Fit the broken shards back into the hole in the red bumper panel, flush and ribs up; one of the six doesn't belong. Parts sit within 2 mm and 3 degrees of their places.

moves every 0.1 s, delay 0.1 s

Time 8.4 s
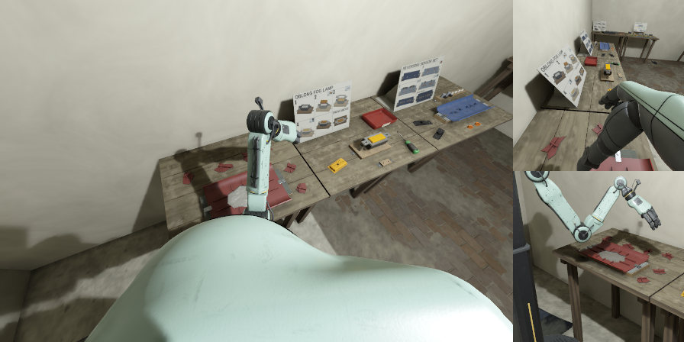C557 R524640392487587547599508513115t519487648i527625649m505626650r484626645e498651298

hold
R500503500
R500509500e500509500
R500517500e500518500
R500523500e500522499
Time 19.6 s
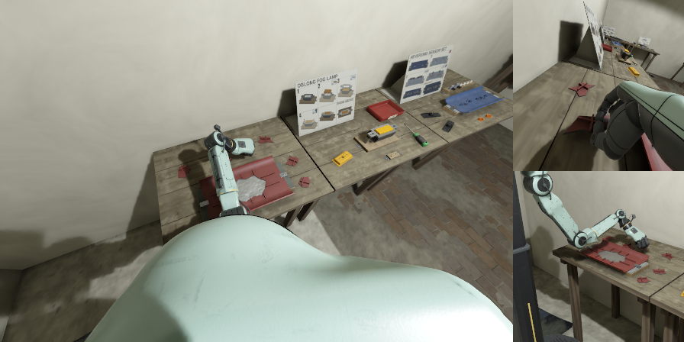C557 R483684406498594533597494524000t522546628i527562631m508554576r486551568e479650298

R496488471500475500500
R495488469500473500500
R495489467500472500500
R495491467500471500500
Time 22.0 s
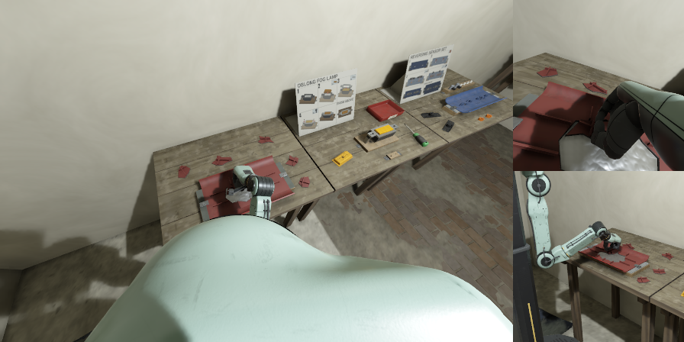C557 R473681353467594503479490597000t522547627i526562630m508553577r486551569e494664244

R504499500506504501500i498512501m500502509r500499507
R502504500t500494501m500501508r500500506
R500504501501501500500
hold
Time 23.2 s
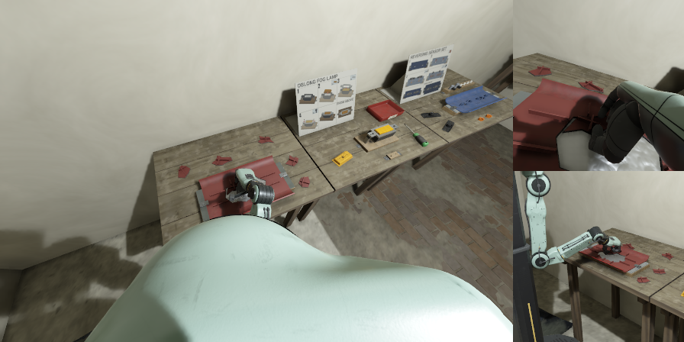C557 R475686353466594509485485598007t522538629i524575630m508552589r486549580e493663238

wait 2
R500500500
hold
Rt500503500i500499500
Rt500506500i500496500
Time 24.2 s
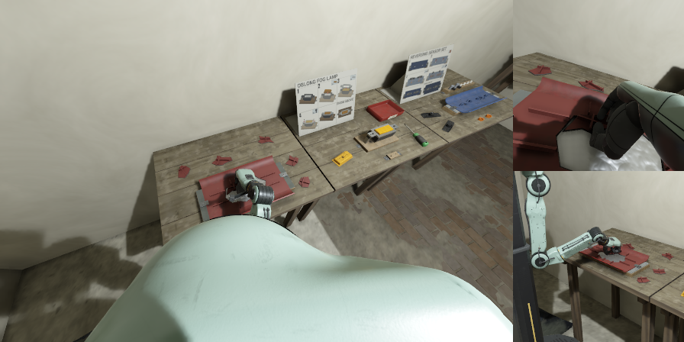C557 R475686353466594510485484598000t522544629i524571631m508552589r486549580e493663237

Rt500503500i500496500
Rt500504500i500496500
Rt500504500i500496500
Rt500500499i500500499
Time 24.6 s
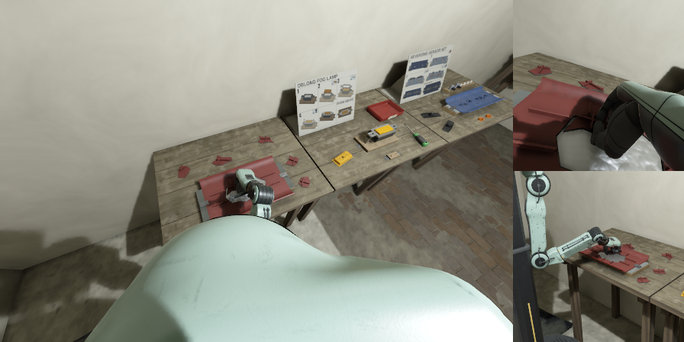C557 R475686353466594510485484598000t522547629i525567631m508552589r486549580e493663237

Rt501503497i501496497m500500499r500500498
Rt502507495i502493495m500499496r500500496
Rt502509495i502491495
Rm500500496r500500497
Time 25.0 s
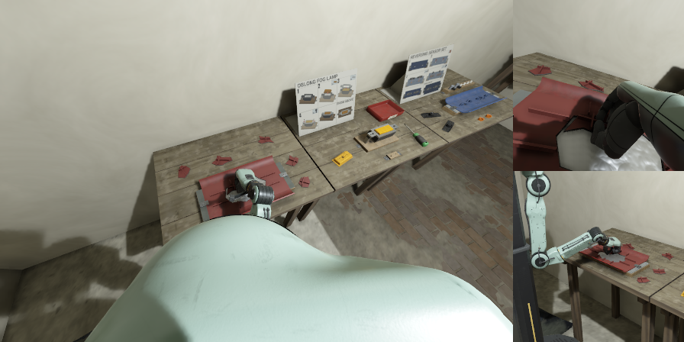C557 R475686353466594510485484598000t523547628i525565630m508552587r486549577e493663237

Rm500500496r500500497
Rm500500496r500500497
Rm500500496r500501497
R500499500m500500496r500501497
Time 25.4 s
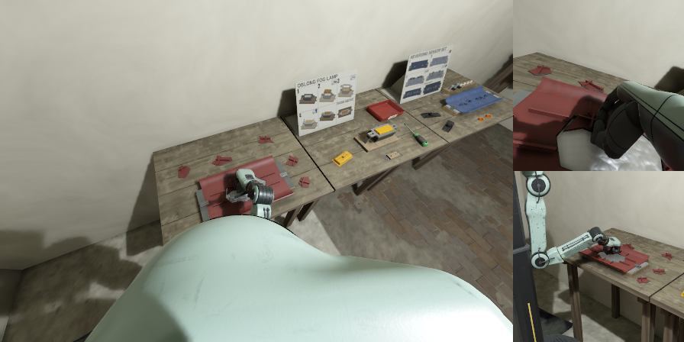C557 R475686353466594510485484598000t523547628i526565630m508552582r486549573e493663237

R500496500
R500493500m500501497r500501497
R500491500
R500491500
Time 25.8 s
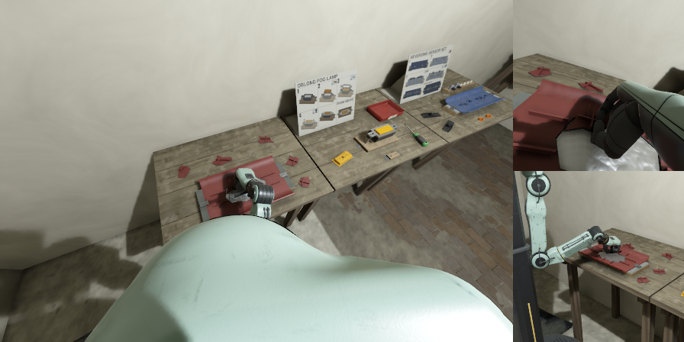C557 R475684353466594510485484598000t523547628i526565630m508553578r486550570e493663238

R499489500499499499500m500501498r500501498
R498488499497498498500
R496495498495496496500
R495503497494495495500
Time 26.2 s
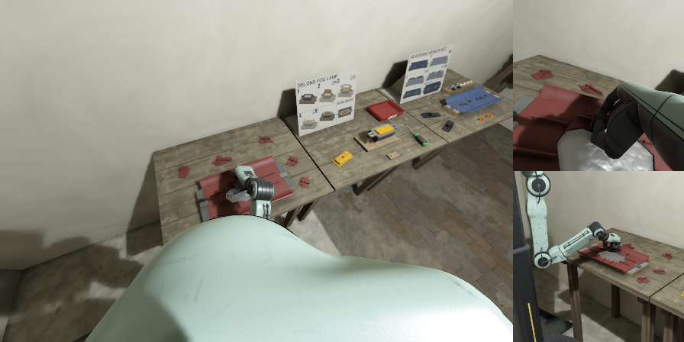C557 R474680353468595506483487598000t523547628i526565630m508554576r486551567e494664241

R496507498496496497500
R498507499498498499500
hold
hold
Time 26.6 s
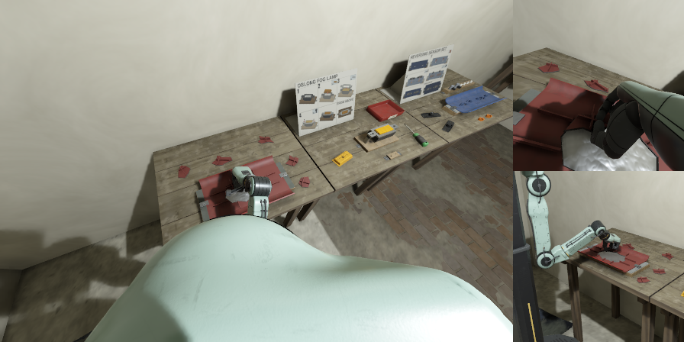C557 R473683352472596500477494597000t523547628i526565630m508554575r486552567e494664244

hold
R500506500
R500511500
R500510500
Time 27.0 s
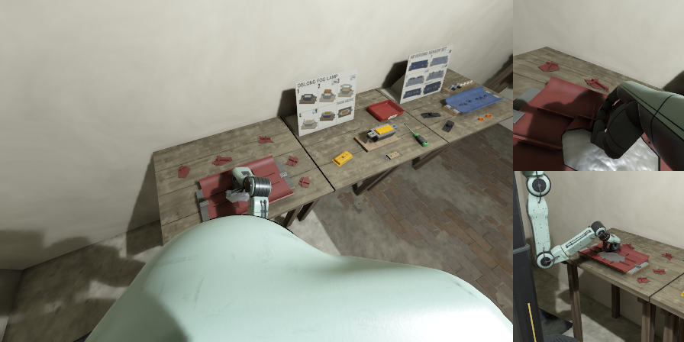C557 R473684352472596500478494597000t523547628i526565630m508554575r486552567e494664244

R500507500
R500505500
R500503500
hold
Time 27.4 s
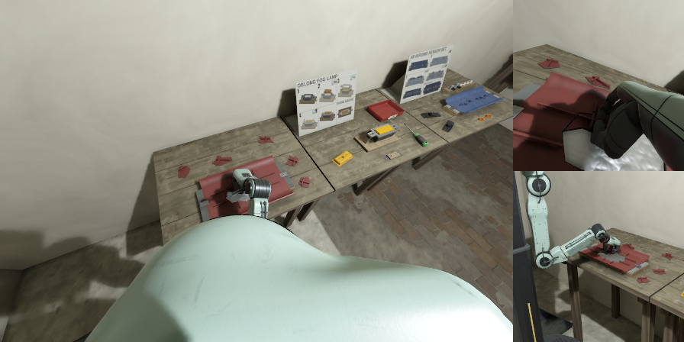C557 R473687352472596500477494597000t523547628i526565630m508554575r486552567e494664243

hold
R500500500t500504498i500496498
R500499500t500499500i500499500
Ri500501500
hold
Rt500499500i500502500
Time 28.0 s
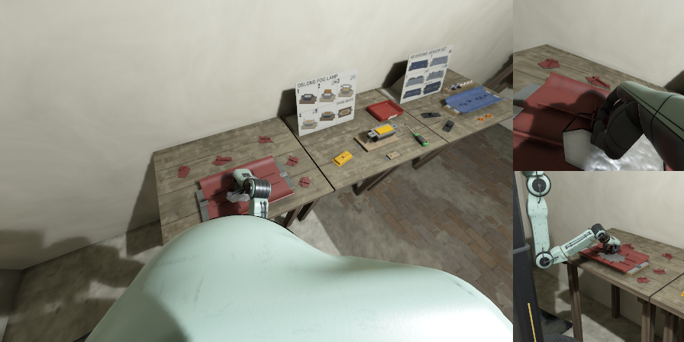C557 R473687352472596500478494597000t522546628i525566630m508554575r486552567e494664243

hold
Rt500494500i499505500m500500501r500500501
Rt500494500i499506500m500499506r500498506
Ri499505500m500498509r500497508
Rt500497501m500498509r500497508
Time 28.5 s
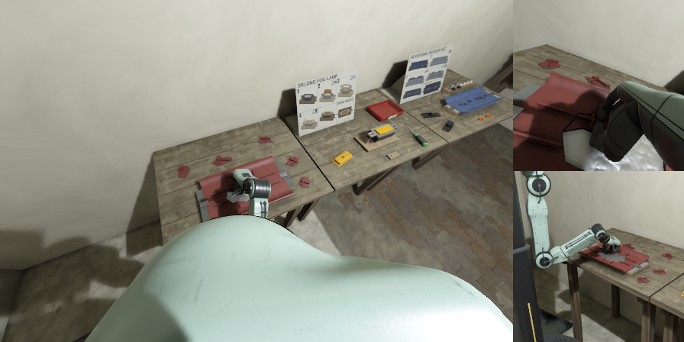C557 R473687352472596500478494597002t522541628i524571630m508553577r486551569e494664243

R500499500m500500507r500499506
R500495500i500501500m500501505r500500504
R500490501
R496485507500502500500
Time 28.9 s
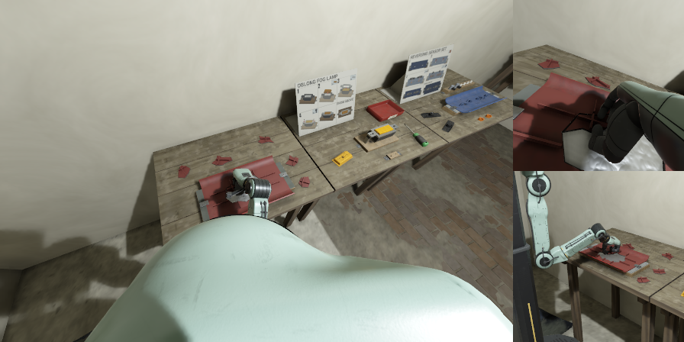C557 R473686352472596500478493597006t522538629i524574630m508552588r486548578e494664243

R492482516500504500500r500500501
R486485528500507501500
R480490539500511501500
R478495544500512501500
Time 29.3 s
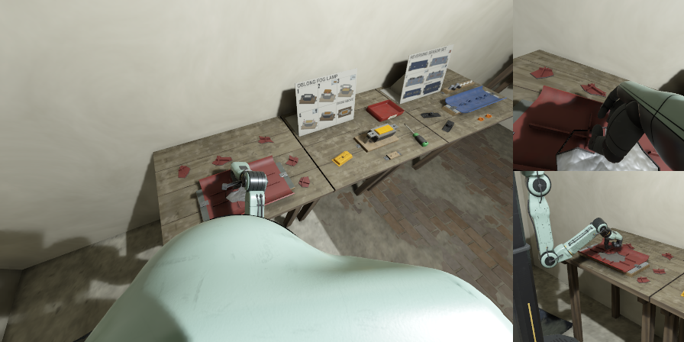C556 R469679359471596502484493598006t522538629i524574630m508553589r486548580e495664251

R478499545501512501500
R478503545501513501500
R477505544501513502500
R479509542501512502500
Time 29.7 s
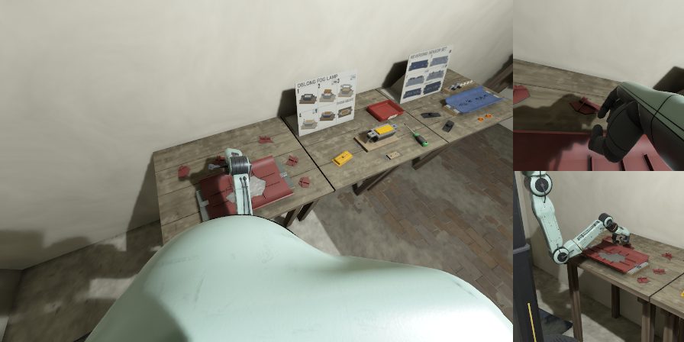C557 R460679379471595507503494600006t522538629i524575630m508553589r486548580e492662267

R481513537501511501500
R486516528502508500500
R491517519502506500500
R496514510
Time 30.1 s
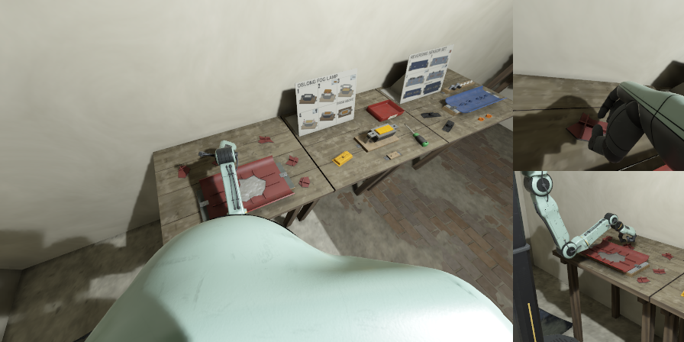C557 R451685396471595512519493598006t522538629i524575630m508553589r486548580e487659279

R499510503
hold
R500502500
hold
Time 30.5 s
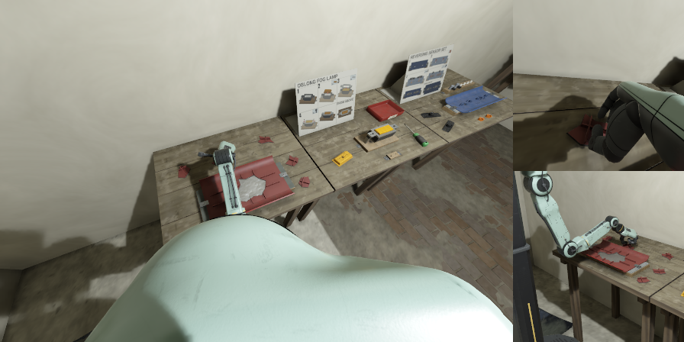C557 R450688398471595513521493598006t522538629i524575630m508553589r486548580e486659279

hold
R500505499
R499510499500501501500
R499511500
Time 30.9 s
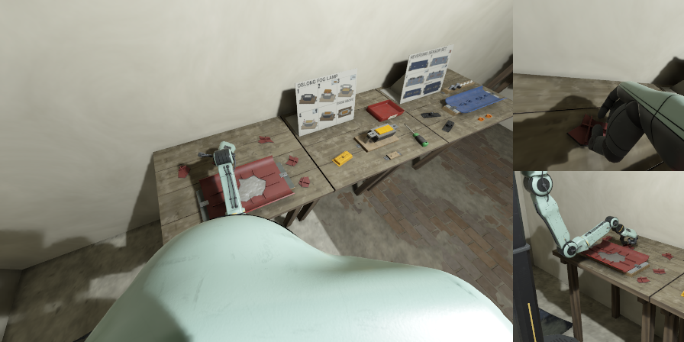C557 R450689398471595514521492597006t522538629i524575630m508553589r486548580e486659279

R500508500500500500500
R500505500
R500503500
hold
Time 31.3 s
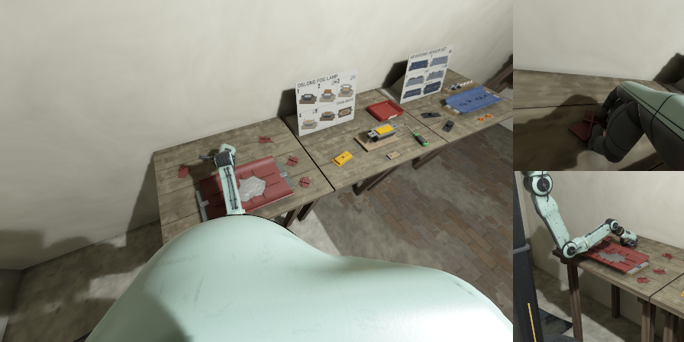C557 R450693398470595514522493597006t522538629i524575630m508553589r486548580e486659278

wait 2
Rt500503500i500497501
Rt500505500i500496501
Ri500495500
Rt500503500i501494500
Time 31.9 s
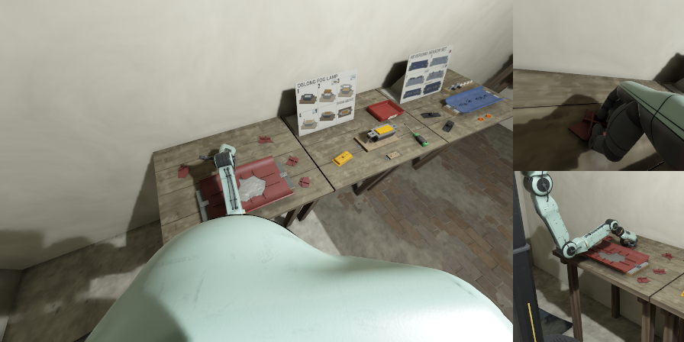C557 R450693398470594514522493597003t522541629i524572631m508553589r486548580e486659278

Rt500503500i501495500
Rt500503500i501495500
Rt500504500i500495500
Rt500504500
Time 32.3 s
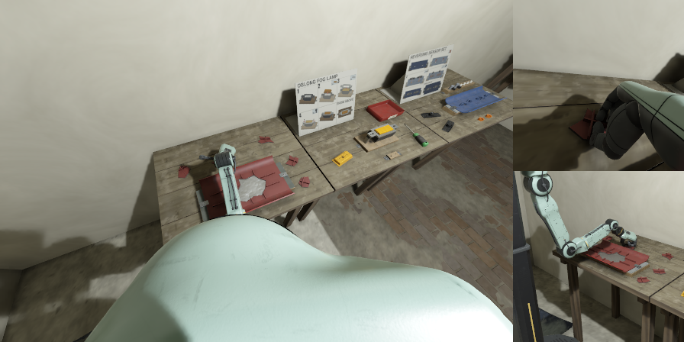C557 R450693398470594514522493597000t522545629i525566631m508553589r486548580e486659278

Rt500502498i500497498r500500499
Rt501506496i502494495m500500496r500500496
R500501500t501509494i502491493
Rm500500496r500500496
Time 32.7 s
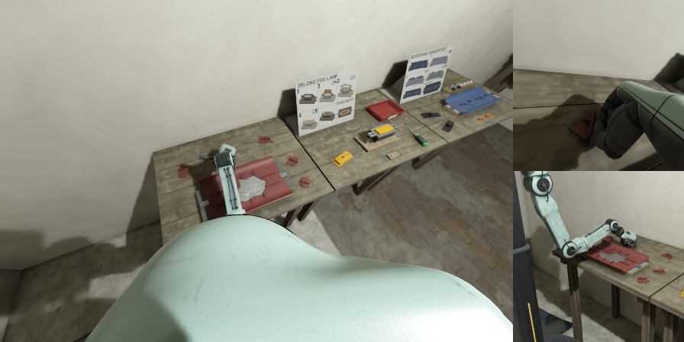C557 R450693398470594514522493597000t522546629i525564631m508553588r486548578e486659278

Rt501510495i501490495m500500496r500500497
Rm500500496r500500497
Rm500500496r500501497
Rt502510495m500500496r500501497
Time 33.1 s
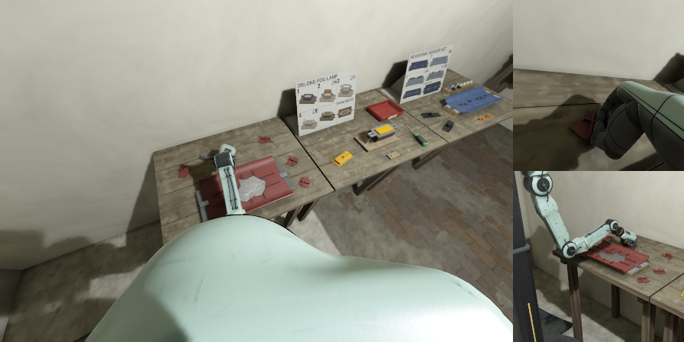C557 R450693398470594514522493597000t522546629i525564631m508553582r486548574e486659278

hold
R500497500m500500497r500501497
R500492499
R503484497500499500500m500501498r500501498
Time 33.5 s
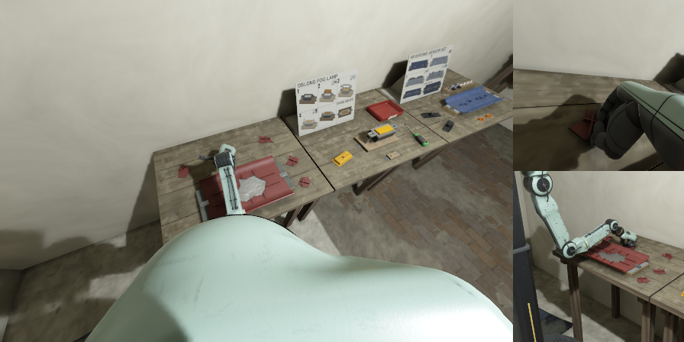C557 R450693398470595514522493597000t522546629i525564631m508553578r486550570e486659278

R508476492500497500500
R516472484500495500500r500501499
R525471474499492500500
R532474466499489500500
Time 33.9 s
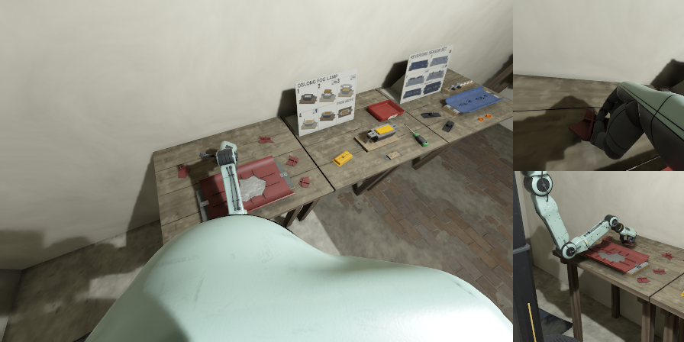C557 R453683394470594513518492598000t522546629i525564631m508554576r486551568e488660276

R537479461500487500500
R538486460499487500500
R538492459499487500500
R538499460499487500500
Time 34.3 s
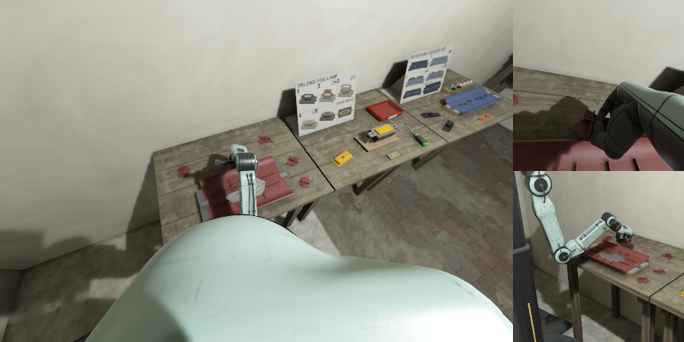C556 R468674378468595508500492600000t522546629i525564631m508554576r486551568e494662267

R536507463499487500500
R529513469499489500500
R520518478499493500500
R512519488499496500500
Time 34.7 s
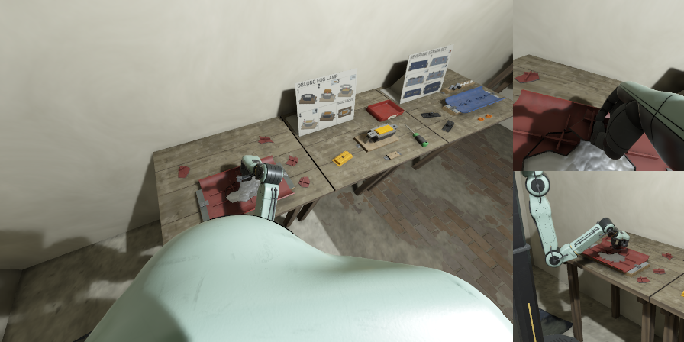C556 R483676361467594502482492598000t522546629i525564631m508554576r486551568e496664256

R505515495
R502509499
hold
hold
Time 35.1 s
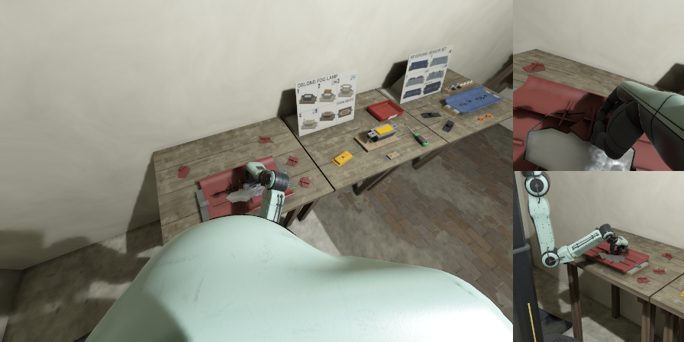C557 R487682358467594500479492597000t522546629i525564631m508554576r486551568e496664252

hold
R500504500
R501509500500499500500
R501510499
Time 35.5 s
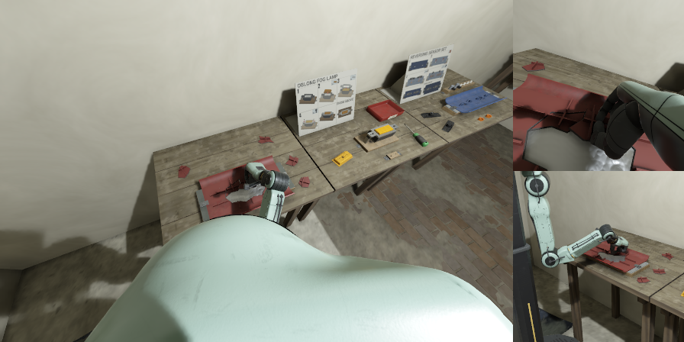C557 R487683358467594500479493597000t522546629i525564631m508554576r486551568e496664252

R500507500
R500505500
R500503500
hold
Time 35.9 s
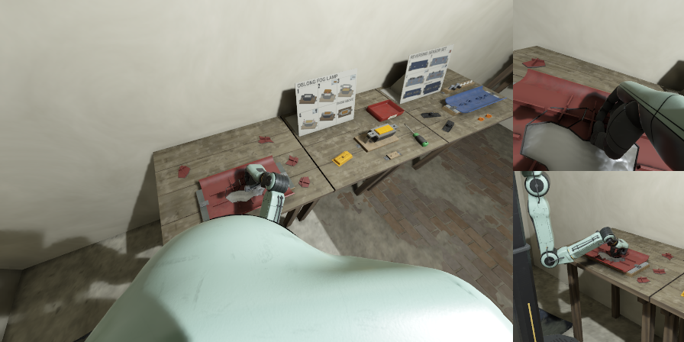C557 R487687358467594500478493597000t522546629i525564631m508554576r486551568e495664251

hold
Rt501505497i501495497
Rt500499500i500499500
Ri500501500
Rt500499500
Rt500499500i500501500
Rt500499500i500501500
Rt500495500i499506500m500500501r500500501
Rt500491500i498511499m500499506r500498505
Rt500490500i499508499m500500507r500499506
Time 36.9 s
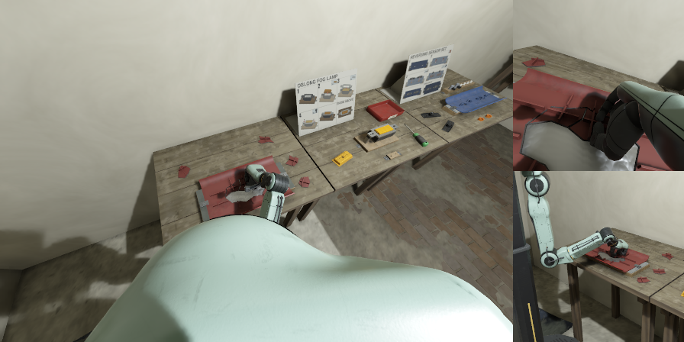C557 R487687358467594500478492597000t522543629i525567631m508554576r486551568e495664251

Rt500492500m500500507r500499507
Rm499500507r500499506
Rt500498500m499499506r500499505
hold
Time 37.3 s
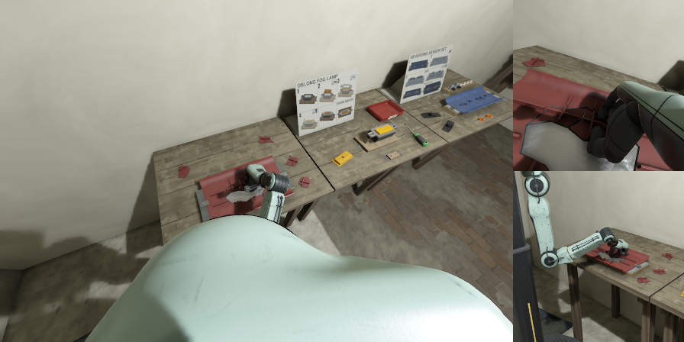C557 R487687358467594500478493597011t522533628i524575630m508553585r486549576e495664251

Rt500500499m500500502
Rt500501499r500500501
Rt500502500
Rt500504500
Rt500504500
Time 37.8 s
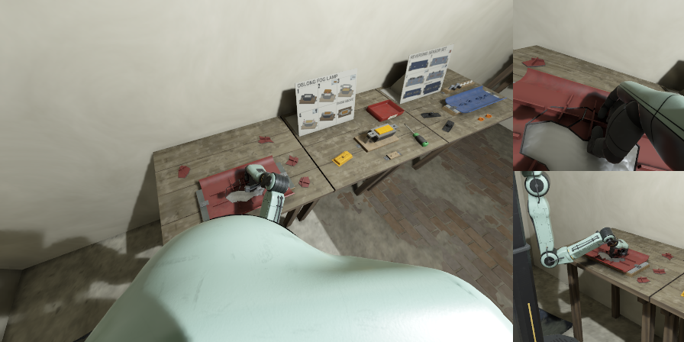C557 R487687358467594500478493597010t522535627i524575630m508552589r486549580e495664251

Rt500503501
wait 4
Rt500500501
hold
hold
R500495500
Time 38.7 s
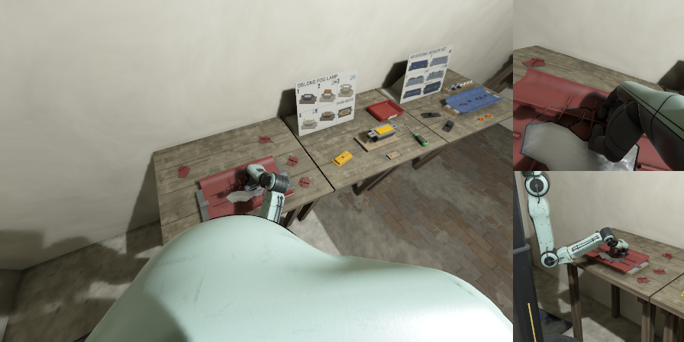C557 R487687358467594500478492597006t522538629i524575630m508552589r486549580e495664251

R500489501
R502485510500501500500
R505484522500503500500
R509486536499505500500
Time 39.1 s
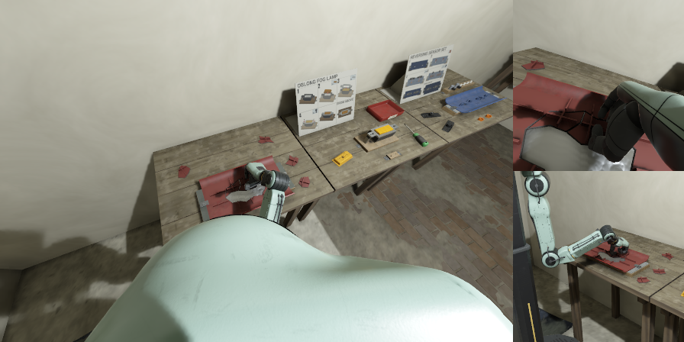C556 R487683360467594500479492597006t522538629i524575630m508552589r486549580e496664254

R512491547499506500500
R513494552500506501500
R514496553501507501500
R514498553501507500500
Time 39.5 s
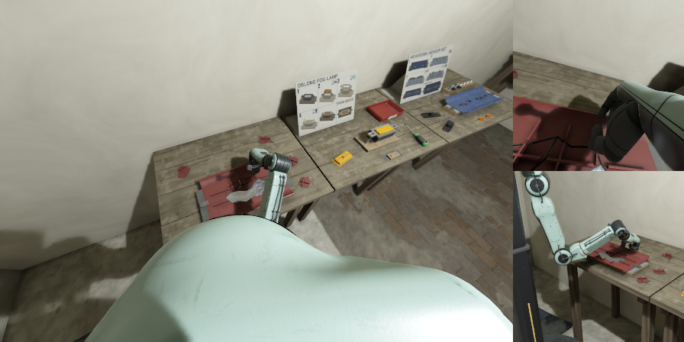C557 R492678379466594501487494599006t522538629i524575630m508552589r486549580e501661272

R514500553501507500500
R514502554501507500500
R513503554501507500500
R513505553501508500500
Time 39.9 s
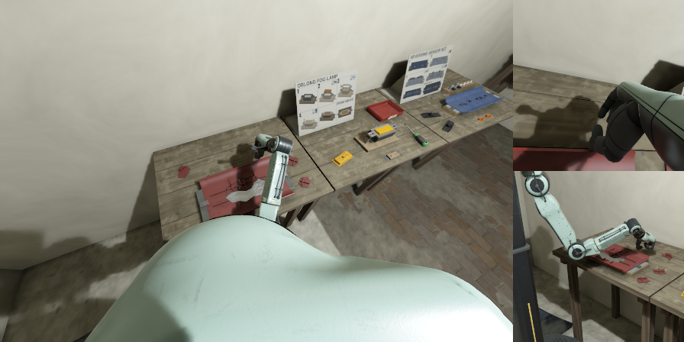C557 R498678403466594504496494600006t522538629i524575630m508552589r486549580e505654290

R514507552501508499500
R513509548501507499500
R512510544501507500500
R509513535502506500500
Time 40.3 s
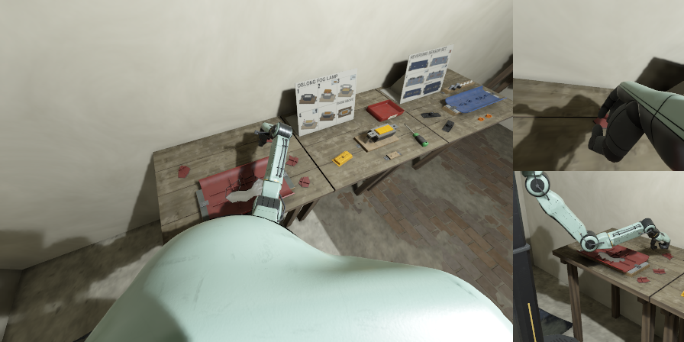C557 R504681425466594507506495600006t522538629i524575630m508552589r486549580e508644308

R507514526502504499500
R504513515
R502509506
R501506501
